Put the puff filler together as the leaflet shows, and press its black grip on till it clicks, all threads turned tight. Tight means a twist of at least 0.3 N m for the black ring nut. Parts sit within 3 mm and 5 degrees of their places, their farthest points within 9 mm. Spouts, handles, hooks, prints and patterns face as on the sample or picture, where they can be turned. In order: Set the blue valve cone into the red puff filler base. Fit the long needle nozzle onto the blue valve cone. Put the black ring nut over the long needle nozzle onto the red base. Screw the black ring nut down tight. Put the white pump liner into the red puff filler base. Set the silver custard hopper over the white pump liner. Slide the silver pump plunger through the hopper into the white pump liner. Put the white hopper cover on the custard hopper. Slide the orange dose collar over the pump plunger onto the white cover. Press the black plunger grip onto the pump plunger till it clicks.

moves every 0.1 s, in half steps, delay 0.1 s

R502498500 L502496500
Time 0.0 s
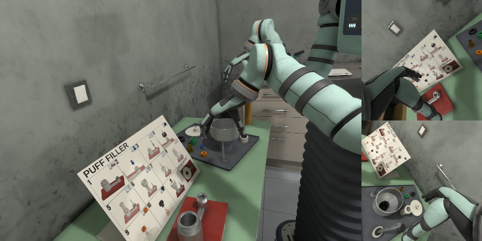C522 R557550458500600500402500518080t513490603i518589604m503590605e622563440 L523565366500600500598500482080t513510603i518411604m503410605e578546300

Re504502524
R502496500e512504565
Re516502593
Re517494605
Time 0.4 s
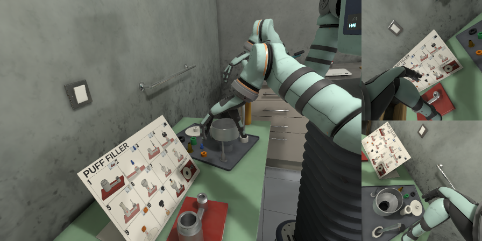C522 R557550457500600500402500518080t513490603i518589604m503590605e623564446 L523564366500600500598500482080t513510603i518411604m503410605e578546300

Re515486611
Re513474615 L502498500
Re511460617
Re509448615
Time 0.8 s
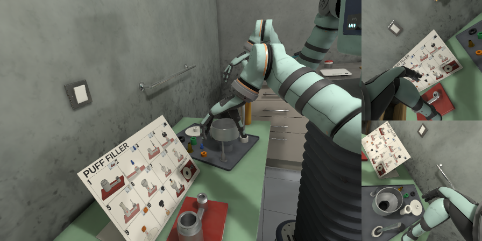C522 R557550458501600501402500518080t513490603i518589604m503590605e626561470 L523564366500600500598500482080t513510603i518411604m503410605e578546300

Re503436610
Re500428602
Re496420592
Re493412584
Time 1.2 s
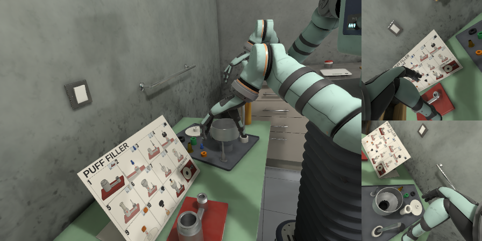C522 R557551458501600501402500518080t513490603i518589604m503590605e627547494 L523565366500600500598500482080t513510603i518411604m503410605e578546300

R502482498e486424561
R502460498e478446535
R502436498
R500416498
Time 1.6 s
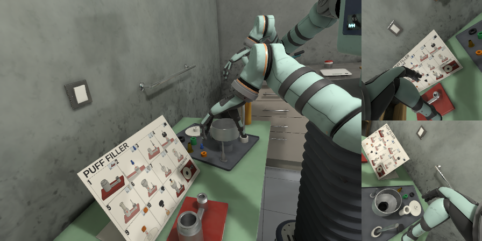C522 R557545458500600500402500518080t513490603i518589604m503590605e624531507 L523564366500600500598500482080t513510603i518411604m503410605e578546300

R500414498
R502426500
R502444500e479452511
R502464498
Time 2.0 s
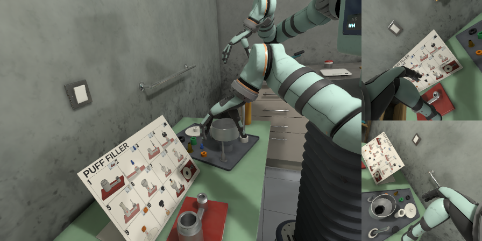C522 R557529458500600500402500518080t513490603i518589604m503590605e615516513 L523565366500600500598500482080t513510603i518411604m503410605e578546300

R502480498
hold
hold
hold
hold
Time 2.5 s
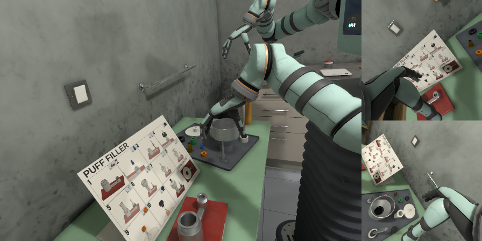C522 R557525458500600500402500518080t513490603i518589604m503590605e614511513 L523565366500600500598500482080t513510603i518411604m503410605e578546300

R502496498
R504494496
hold
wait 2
B500498496
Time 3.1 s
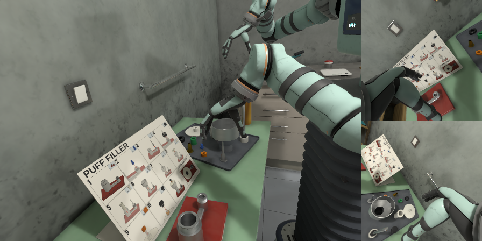C522 R557525458500600500402500518080t513490603i518589604m503590605e613511513 L523564366500600500598500482080t513510603i518411604m503410605e578546300

B502491486
B503482472
B504474459
B504467447
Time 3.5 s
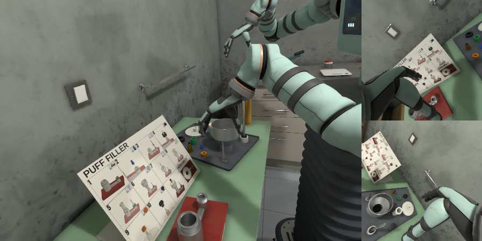C522 R561525463500600501403500522080t513490603i518589604m503590605e619511518 L522565374500600501597500478080t513510603i518411604m503410605e574546307

B505461438
B505457431
B505455428
B505454427
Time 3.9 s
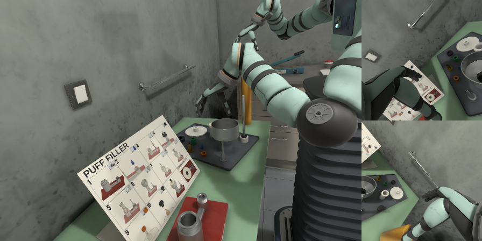C522 R578525495500600500408501540080t513490603i518589604m503590605e645511536 L524565414500600500592500460080t513510603i518411604m503410605e563546336

B506456429
B505459433
B504463441
B504469452
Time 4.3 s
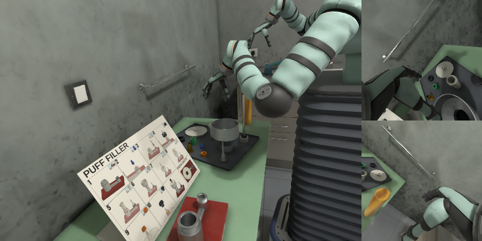C522 R605525525500600500419500559080t513490603i518589604m503590605e680511551 L535565458500600500581500441080t513510603i518411604m503410605e556546373

B504477464
B502486477
B501495490
hold
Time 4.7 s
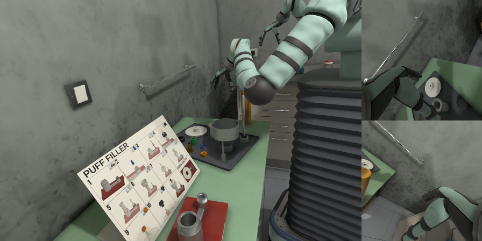C522 R623525539500600499426500568080t513490603i518589604m503590605e699510556 L545564480500600499574500432080t513510603i518411604m503410605e556546393

hold
hold
hold
hold
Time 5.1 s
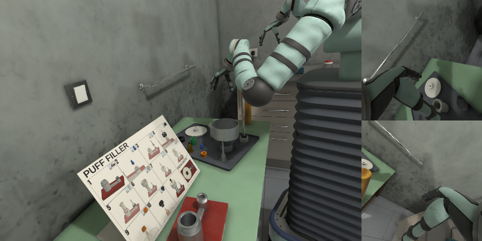C522 R622525538500600500427500568080t513490603i518589604m503590605e700511556 L544565479500600500574500432080t513510603i518411604m503410605e556546394

hold
hold
hold
L483506485
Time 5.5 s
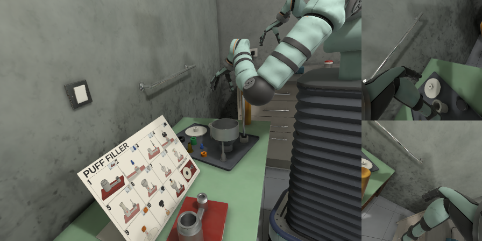C522 R623525539500600500427500568080t513490603i518589604m503590605e700511556 L545564480500600500574500432080t513510603i518411604m503410605e556546394

L465514476
L446526469
L430536464
L424544461500500496500
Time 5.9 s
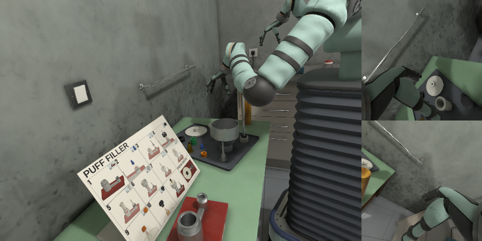C522 R622525539500600500427500568080t513490603i518589604m503590605e700511556 L537568476500600500574500432080t513510603i518411604m503410605e554544388

L422550463503498492500t500498501i500502501m500503500
L424554461503498486500t500492501i500508501m500508500
L430558460503498482500t500489501i500511501m500512500
L439564458503498480500t500488500i500512500m500512500
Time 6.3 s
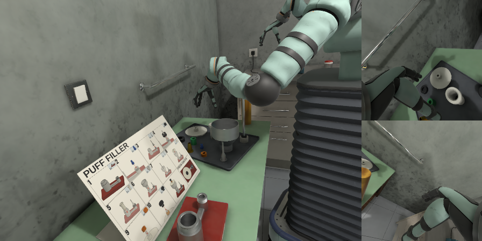C522 R622525539500600500427500568080t513490603i518589604m503590605e700511556 L521580468507600501574495433080t513508604i518414605m503413605e553541380

L451570455503498480500t500488500i500511500m500512500
L469572450503498482500t500488500i500511500m500512500
L487570451505498484500t500487500i500512500m500512500
L503560460t500488500i500511500m500512500
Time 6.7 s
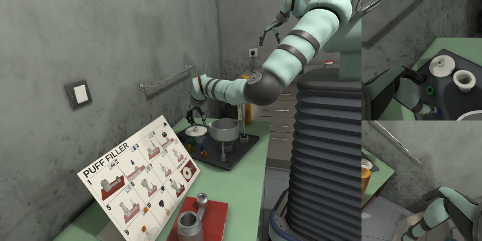C522 R622525539500600500427500568080t513490603i518589604m503590605e700511556 L510595458522597503573485433052t513493605i518429606m503428605e553540377

L510548469500500498500t500495500i500502500m500501500
L511532481t501482496i500511498m500506498
L506518492500500500500t500499500i500503500m500503500
L504508498t500493499i500507499m500504500
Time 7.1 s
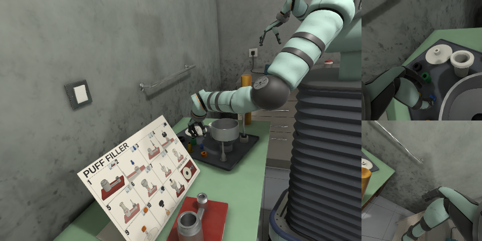C522 R622525538500600500427500568080t513490603i518589604m503590605e700511556 L511607451526596504573483433032t513482604i518438605m504436605e556542374

Lt502482494i499514496m500509498
Lt500503501i500499500m500501500
hold
hold
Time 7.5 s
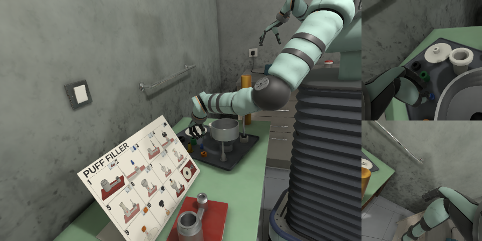C522 R622525539500600500427500568080t513490603i518589604m503590605e700511556 L511608451526596504573483433008t514468601i517450603m504445604e557543374

Lm500498501
hold
L502496500
L502494500
L502494498
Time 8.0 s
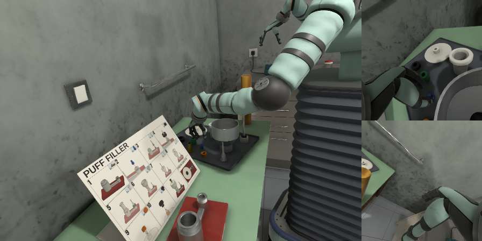C522 R622525539500600500427500568080t513490603i518589604m503590605e700511556 L511608451526596504573483433027t513481605i518441605m503441605e557543374

hold
hold
hold
L500510500t500498500i500501501m500501500
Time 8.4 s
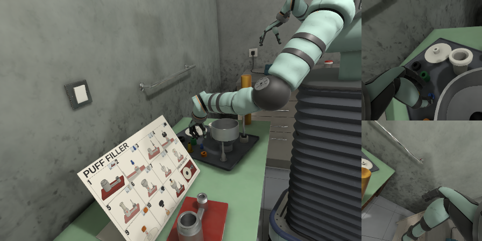C522 R622525539500600500427500568080t513490603i518589604m503590605e700511556 L512608451526596504573483433027t513481605i518441605m503441605e557543374

L500524498t500494499i500502500m500502499
L500530498t500497500i500501500m500503500
L502532498t500498500i500502500m500501500
L502526498t500496499i500503499m500501500
